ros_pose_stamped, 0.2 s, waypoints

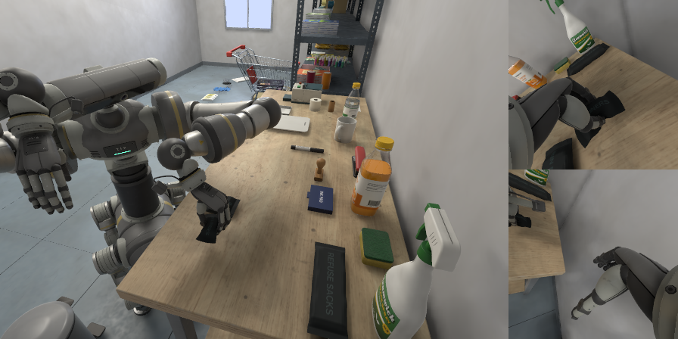R 555 -109 217, 0 0 -100, 100 0 0, 81, tips 13 -10 103, 18 89 104, 3 90 105, -11 90 102, -24 88 86. L 656 146 66, 13 -12 -98, -71 -70 0, 15, tips 14 -23 105, 18 -51 106, 3 -51 105, -11 -47 103, -24 -47 92. Camera 1070 23 535, -71 41 -57, 50 87 1
right_pose: {position: {x: 0.5546, y: -0.1087, z: 0.2170}, orientation: {x: 0.707, y: 0.707, z: 0.001, w: 0.000}}
right_gripper: {position: 0.0806}
right_thumb: {thumb_x: 0.0125, thumb_y: -0.0104, thumb_z: 0.1033}
right_index: {index_x: 0.0177, index_y: 0.0890, index_z: 0.1043}
right_middle: {middle_x: 0.0033, middle_y: 0.0896, middle_z: 0.1053}
right_ring: {ring_x: -0.0105, ring_y: 0.0899, ring_z: 0.1022}
right_little: {little_x: -0.0237, little_y: 0.0878, little_z: 0.0858}
left_pose: {position: {x: 0.6562, y: 0.1463, z: 0.0664}, orientation: {x: 0.920, y: -0.383, z: 0.081, w: 0.032}}
left_gripper: {position: 0.0153}
left_thumb: {thumb_x: 0.0136, thumb_y: -0.0230, thumb_z: 0.1046}
left_index: {index_x: 0.0181, index_y: -0.0514, index_z: 0.1056}
left_middle: {middle_x: 0.0034, middle_y: -0.0505, middle_z: 0.1051}
left_ring: {ring_x: -0.0106, ring_y: -0.0467, ring_z: 0.1030}
left_little: {little_x: -0.0235, little_y: -0.0467, little_z: 0.0921}

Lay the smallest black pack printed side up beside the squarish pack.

right_pose: {position: {x: 0.5551, y: -0.1086, z: 0.2163}, orientation: {x: 0.707, y: 0.707, z: 0.000, w: 0.000}}
left_pose: {position: {x: 0.6500, y: 0.1170, z: 0.0424}, orientation: {x: 0.921, y: -0.379, z: 0.078, w: 0.034}}
left_gripper: {position: 0.0000}
left_thumb: {thumb_x: 0.0128, thumb_y: -0.0268, thumb_z: 0.1042}
left_index: {index_x: 0.0180, index_y: -0.0496, index_z: 0.1051}
left_middle: {middle_x: 0.0034, middle_y: -0.0499, middle_z: 0.1050}
left_ring: {ring_x: -0.0103, ring_y: -0.0446, ring_z: 0.1022}
left_little: {little_x: -0.0235, little_y: -0.0465, little_z: 0.0921}
